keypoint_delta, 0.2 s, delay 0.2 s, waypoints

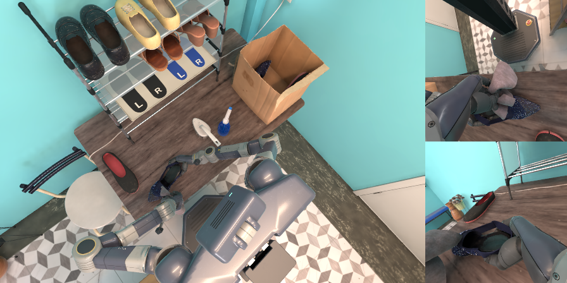R -136 1430 270, -50 57 -65, -80 -1 60, 49, tips 19 15 125, 20 80 125, 4 78 126, -12 77 122, -28 71 110. L -155 1347 121, -50 74 44, -81 -59 8, 0, tips 19 -64 116, 21 -84 126, 5 -40 121, -12 -59 121, -27 -62 109. Base. Camera 1467, 5 95 30, 100 -5 0

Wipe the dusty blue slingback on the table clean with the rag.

R501500500486500510510499492t501551480i500470492m501485496r501495499l501499500 L501501499498499501498499502t498501501i500503500m500500501r500501500 B500500500
